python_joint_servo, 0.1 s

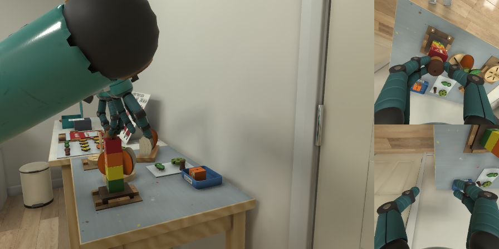R joints 142 83 -78 125 100 -96 -2, 464 -213 245, 40 -11 -91, 28 96 1, 69, tips 0 -44 145, 12 43 146, -12 43 147. L joints 153 42 -100 83 -53 85 159, 494 -11 213, 0 0 -100, -4 100 0, 22, tips 0 20 145, 12 -19 146, -12 -20 146. Torso joints 360. Base. Camera 130 -718 361, 68 71 -18, 72 -69 -2
right.servo_j([2.482, 1.451, -1.357, 2.174, 1.737, -1.682, -0.029])
right.gripper.move(0.069)
right.move_thumb(0.000, -0.044, 0.145)
right.move_index(0.012, 0.043, 0.146)
right.move_middle(-0.012, 0.043, 0.147)
left.servo_j([2.663, 0.726, -1.741, 1.454, -0.928, 1.484, 2.775])
left.gripper.move(0.022)
left.move_thumb(0.000, 0.020, 0.145)
left.move_index(0.012, -0.019, 0.146)
left.move_middle(-0.012, -0.020, 0.146)
torso.move(0.360)
base.move(0.000, 0.000, 0.000)

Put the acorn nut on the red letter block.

right.move_thumb(0.000, -0.043, 0.145)
right.move_index(0.012, 0.042, 0.146)
right.move_middle(-0.012, 0.042, 0.147)
left.servo_j([2.605, 0.731, -1.653, 1.451, -0.991, 1.530, 2.333])
left.gripper.move(0.008)
left.move_thumb(0.000, 0.006, 0.140)
left.move_index(0.012, -0.010, 0.143)
left.move_middle(-0.012, -0.006, 0.142)
